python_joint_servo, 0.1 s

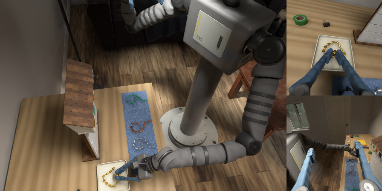R joints 27 39 40 139 -85 103 -38, 291 -225 517, 26 96 -7, 96 -26 7, 124. L joints 43 33 -51 78 -140 41 -11, 739 156 43, 69 -43 -59, -53 -85 0, 9. Camera 818 440 1046, -35 -46 -82, -79 61 0
right.servo_j([0.474, 0.673, 0.697, 2.421, -1.483, 1.800, -0.657])
right.gripper.move(0.124)
left.servo_j([0.745, 0.568, -0.889, 1.360, -2.436, 0.713, -0.184])
left.gripper.move(0.009)

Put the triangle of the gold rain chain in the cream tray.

left.servo_j([0.732, 0.546, -0.890, 1.362, -2.478, 0.710, -0.156])
left.gripper.move(0.008)
